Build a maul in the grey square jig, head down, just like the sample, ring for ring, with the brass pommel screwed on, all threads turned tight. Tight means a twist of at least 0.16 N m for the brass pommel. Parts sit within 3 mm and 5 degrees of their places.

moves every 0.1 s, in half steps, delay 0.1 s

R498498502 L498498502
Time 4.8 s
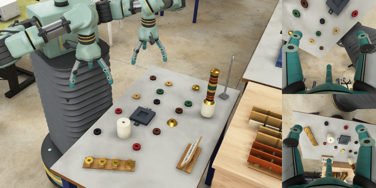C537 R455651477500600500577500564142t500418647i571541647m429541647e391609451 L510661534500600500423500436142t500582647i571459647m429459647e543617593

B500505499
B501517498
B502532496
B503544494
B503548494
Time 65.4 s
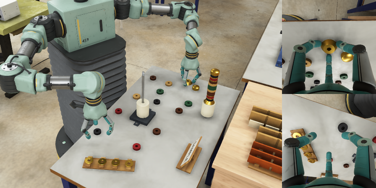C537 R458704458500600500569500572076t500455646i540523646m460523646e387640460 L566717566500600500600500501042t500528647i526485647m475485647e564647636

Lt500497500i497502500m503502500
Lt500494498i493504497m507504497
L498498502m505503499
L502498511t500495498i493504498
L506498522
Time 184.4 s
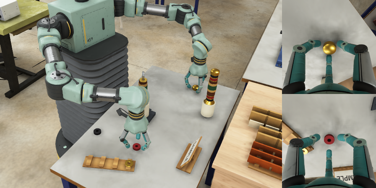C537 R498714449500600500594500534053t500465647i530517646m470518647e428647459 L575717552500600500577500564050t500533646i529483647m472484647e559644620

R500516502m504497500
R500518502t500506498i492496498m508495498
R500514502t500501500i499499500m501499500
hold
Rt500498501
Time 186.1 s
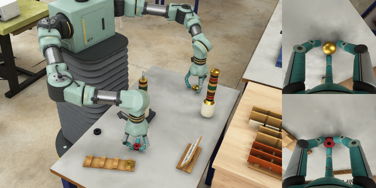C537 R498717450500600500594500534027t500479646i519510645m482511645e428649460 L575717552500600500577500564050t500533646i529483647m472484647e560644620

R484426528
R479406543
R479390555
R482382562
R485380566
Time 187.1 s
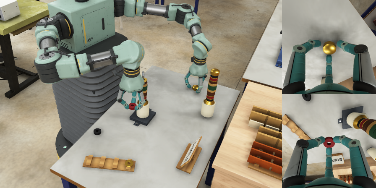C537 R494674472500600500594500534027t500479646i519510645m482511646e426624459 L575717552500600500577500564050t500533646i529483647m472484647e560644620

R515388580
R525392582
R531400581
R536414576t500513494i483491491m516490491
R538432567
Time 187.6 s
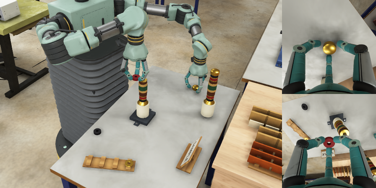C537 R499652488500600500594500534027t500479646i519510645m482511646e436609466 L575717552500600500577500564050t500533646i529483647m472484647e560644620

R529460549
R519482530
R507496514
hold
hold
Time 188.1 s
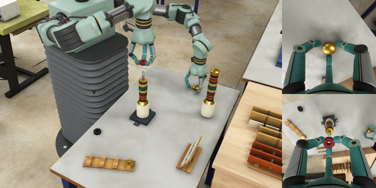C537 R504645497500600500594500534027t500479646i519510645m482511645e442605471 L575717552500600500577500564050t500533646i529483647m472484647e560644620

hold
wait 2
R498500500
hold
R496500499
hold
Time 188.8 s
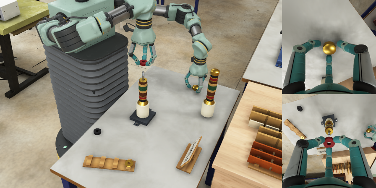C537 R504646497500600500594500534027t500479646i519510645m482511645e442605471 L575717552500600500577500564050t500533646i529483647m472484647e560644620

hold
Rt500514494i482491491m516489491
hold
R498506502
R498518502
R498532502
R498538502
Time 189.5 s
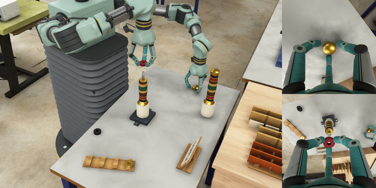C537 R504648497500600500594500534027t500479646i519511645m481511645e442608470 L575717552500600500577500564050t500533646i529483647m472484647e560644620

R498536502
R498530502
R496524501
R496520499
R496520499
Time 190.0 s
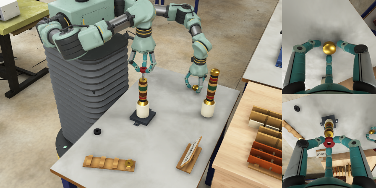C537 R504655497500600500594500534027t500479646i519511645m481511645e442613468 L575717552500600500577500564050t500533646i529483647m472484647e560644620

R498524500
R498532502
R498540502
R498536502
hold
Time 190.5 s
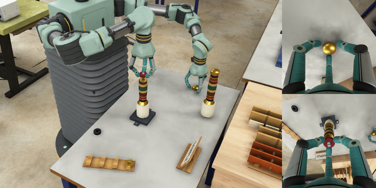C537 R504662497500600500594500534027t500479646i519511645m481511645e442618467 L575717552500600500577500564050t500533646i529483647m472484647e560644620

hold
hold
hold
Rt500507497i491495496m508495496
R498496500500502500500t500499500i499500500m501500500
R498480500t500498500i501501500m499501500
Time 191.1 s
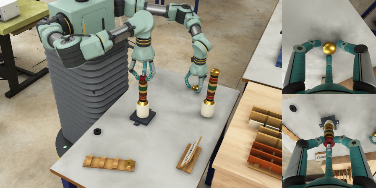C537 R504664497500600500594500534028t500478646i519511646m481511646e442619467 L575717552500600500577500564050t500533646i529483647m472484647e560644620

R498458498t500497500i502501500m498501500
R500438488500502500500t500497500i503502500m497502500
R503430472500506500500t500492500i507504500m493504500
R509444445500510500500t500490500i510506500m491505500
R510468418500512500500t500491500
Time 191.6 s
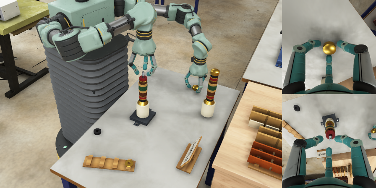C537 R505653493500600500595500530044t500470646i526515646m474515646e441611469 L575717552500600500577500564050t500533646i529483647m472484647e560644620

R509500394500514500500i505503501m495503501
R504528378498514498500
R498552375498516498500
R491568378498516500500
R486578385498516500500
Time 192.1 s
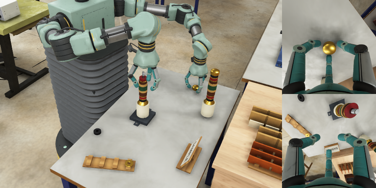C537 R507659468500600500598500520055t500465646i531518647m469518647e437614465 L575717552500600500577500564050t500533646i529483647m472484647e560644620

R481584390498516500500
R476590395498518500500
R471594400498518500500
R468600406500518500500
R466602412500516498500
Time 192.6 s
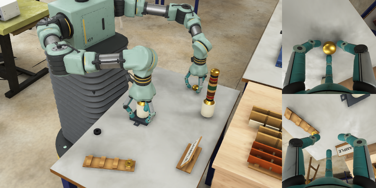C537 R502679445500600500600500507055t500465646i531518647m469518647e433626461 L575717552500600500577500564050t500533646i529483647m472484647e560644620

R463606417498516498500
R462608423498516500500
R461610431498516500500
R463606442500516500500
R471590460498512500500
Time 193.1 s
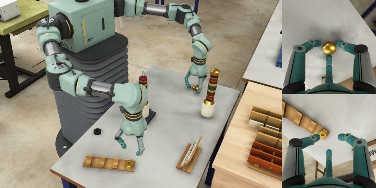C537 R494703429500600500600500495055t500465646i531518647m469518647e430640460 L575717552500600500577500564050t500533646i529483647m472484647e560644620

R482568478498508500500
R491538492
R496516499
hold
hold
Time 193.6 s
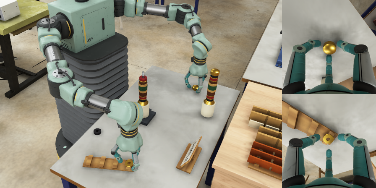C537 R492712425500600500600500492055t500465646i531518647m469518647e430646460 L575717552500600500577500564050t500533646i529483647m472484647e560644620

R497498504
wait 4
R499496504
hold
hold
R499502504t500501500i497498499m503498499
R499508506t500505499i492495498m508495498
R499516506t500501500i497498499m503498499
R499518504i501501500m499501500
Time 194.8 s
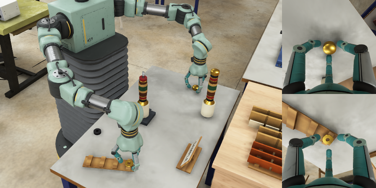C537 R492713426500600500600500492047t500467646i527515646m473515646e430646460 L575717552500600500577500564050t500533646i529483647m472484647e560644620

R498514502t500498501
Ri503502501m497502501
hold
hold
hold
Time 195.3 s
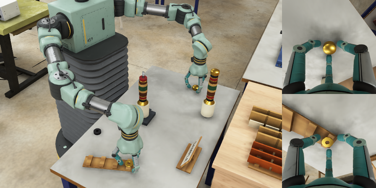C537 R492716426500600500600500492052t500466647i530517647m471517647e430648460 L575717552500600500577500564050t500533646i529483647m472484647e560644620

R497496504500502500500t500508500i493496500m507496500
Rt500512500i490494500m510494500
Rt500512500i490494500m510494500
Rt500507498i491495497m509495497
Rt500516493i479488489m521488489
R500498502t500516492i479488488m521488488
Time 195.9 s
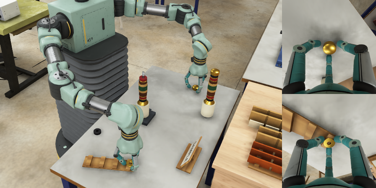C537 R492716426500600500600500491028t500478646i519511646m481511646e430648460 L575717552500600500577500564050t500533646i529483647m472484647e560644620

Rt500517493i480488489m521488489
Rt500518492i479487488m522488488
hold
R497494504t500517492
R497484504500498500500t500516493i480488490m521489489
R498468508
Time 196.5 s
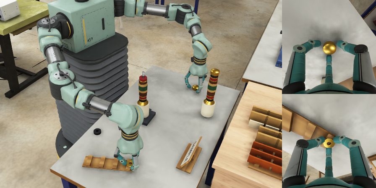C537 R492716426500600500600500491026t500479646i518511645m481510645e431647460 L575717552500600500577500564050t500533646i529483647m472484647e560644620

R500448520500494500500t500515493i482489490m520490490
R503430537500492500500t500513494i484490491m517491491
R505414556500488500500t500512495i485490492m516491492
R508400571500486500500m515491492
R510394582500484500500
